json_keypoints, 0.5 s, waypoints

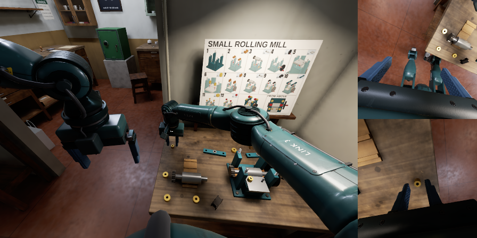R 575 -33 36, 0 -1 -100, 20 98 -1, 34. L 330 130 270, -1 0 -100, 0 -100 0, 110. Base. Camera 115 -10 550, 78 -9 -61, -12 -99 0
{"right": {"points": [575.2, -32.7, 155.9, 569.7, -59.7, 36.0, 580.6, -7.1, 35.7]}, "left": {"points": [331.1, 130.5, 389.8, 330.4, 65.1, 270.1, 330.3, 195.1, 269.6]}, "base": [0.0, 0.0, 0.000]}

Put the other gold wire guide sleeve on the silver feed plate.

{"right": {"points": [575.8, -32.8, 134.9, 573.9, -43.2, 15.0, 578.0, -23.6, 14.9]}, "left": {"points": [330.6, 130.4, 389.9, 330.0, 64.9, 270.1, 329.9, 194.9, 269.7]}}
